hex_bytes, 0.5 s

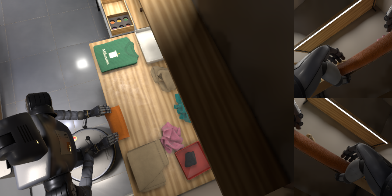R -147 1374 146, 79 42 45, 37 -91 21, 50, tips 15 14 125, 21 79 125, 4 79 125, -13 79 122, -27 80 109. L -210 1373 326, 89 42 16, -41 91 -8, 49, tips 15 -15 124, 21 -79 125, 4 -79 125, -13 -79 122, -27 -81 109. Base. Camera 2136, 7 95 32, 100 -7 0

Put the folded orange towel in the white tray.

8077F87DE800800800FFF836A3A73A7F36BF7BE8007387D78007BE8018017D080080480A7E3800800800BB48057988088008647FC8008577FF80085D8017FF84D800800800800
